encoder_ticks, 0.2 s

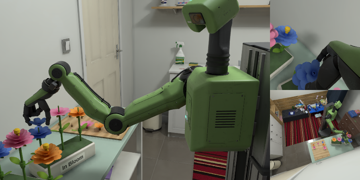R joints 60 -2 82 -105 2, 692 -136 241, -3 4 -100, 100 -1 -3, 35, tips 15 12 125, 15 80 125, 7 43 72, -10 41 64. Torso joints 595. Base. Camera 299 720 643, 2 -95 -30, -100 -2 -1
2725,2029,2979,848,2076,35,15,12,125,15,80,125,7,43,72,-10,41,64,595,0,0,2048

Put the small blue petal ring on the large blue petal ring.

2726,2027,2978,848,2076,33,16,14,125,15,79,125,7,43,72,-10,41,64,595,0,0,2048
